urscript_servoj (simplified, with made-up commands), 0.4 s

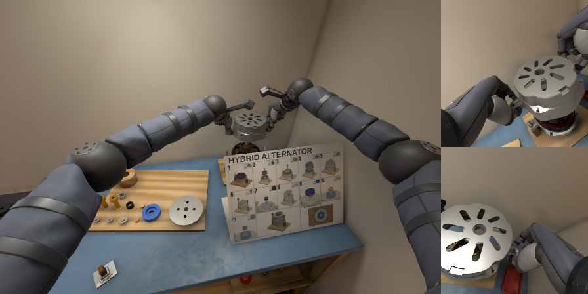R joints 88 36 -76 59 69 -64 35, 749 -277 242, 2 14 -99, 99 -13 0, 5, tips 15 33 124, 16 61 125, 7 45 63, -10 43 56, -22 42 51. L joints 89 -2 -85 51 54 -54 61, 739 -107 243, 18 -23 -96, -98 8 -20, 5, tips 16 -34 123, 16 -63 125, 6 -45 63, -10 -43 56, -22 -42 51. Torso joints 752. Base. Camera 138 -9 617, 79 -8 -60, -10 -99 0
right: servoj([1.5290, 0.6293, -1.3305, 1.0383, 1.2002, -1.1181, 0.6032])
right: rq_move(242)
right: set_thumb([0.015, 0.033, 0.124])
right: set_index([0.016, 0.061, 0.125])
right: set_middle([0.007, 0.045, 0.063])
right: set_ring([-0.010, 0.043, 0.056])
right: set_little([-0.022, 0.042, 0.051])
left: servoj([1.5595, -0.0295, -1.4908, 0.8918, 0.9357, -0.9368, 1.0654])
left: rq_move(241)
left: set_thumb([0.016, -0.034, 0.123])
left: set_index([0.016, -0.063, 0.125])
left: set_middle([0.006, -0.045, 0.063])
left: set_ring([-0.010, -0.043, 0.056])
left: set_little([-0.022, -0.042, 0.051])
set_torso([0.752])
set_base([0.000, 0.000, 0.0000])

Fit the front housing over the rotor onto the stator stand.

right: servoj([1.5019, 0.6179, -1.3291, 1.0155, 1.2004, -1.0949, 0.5845])
right: rq_move(255)
right: set_thumb([0.024, 0.068, 0.105])
right: set_index([0.022, 0.028, 0.107])
right: set_ring([-0.010, 0.044, 0.056])
left: servoj([1.5373, -0.0253, -1.5163, 0.9020, 0.9108, -0.9182, 1.1041])
left: rq_move(255)
left: set_thumb([0.017, -0.066, 0.107])
left: set_index([0.023, -0.026, 0.105])
set_base([0.000, 0.000, -0.0004])
